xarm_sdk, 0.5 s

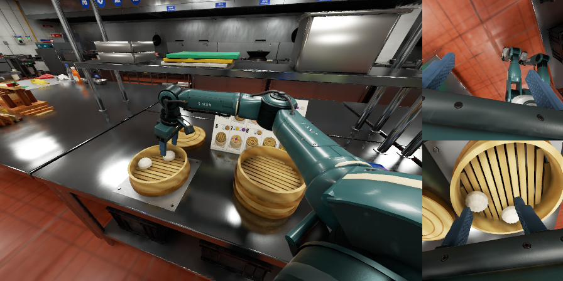R 579 -148 943, 19 14 -97, -61 79 0, 65. L 372 403 1208, 0 0 -100, 0 -100 0, 110. Base. Head -32 34. Camera 105 -47 1283, 70 -44 -56, -53 -85 0
right.set_servo_cartesian([579.2, -148.3, 942.9, -179.8, 13.4, -142.0])
right.set_gripper_position(502)
left.set_servo_cartesian([372.0, 402.7, 1208.0, 179.9, 0.0, 0.0])
left.set_gripper_position(850)
base.move(0.0, 0.0, 0.0)
head.move(-31.9, 34.0)

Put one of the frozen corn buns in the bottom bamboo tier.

right.set_servo_cartesian([502.2, -251.5, 971.9, -180.1, 9.5, -145.0])
left.set_servo_cartesian([371.9, 402.6, 1208.1, 180.0, 0.0, 0.0])
base.move(-0.1, 0.0, 0.0)
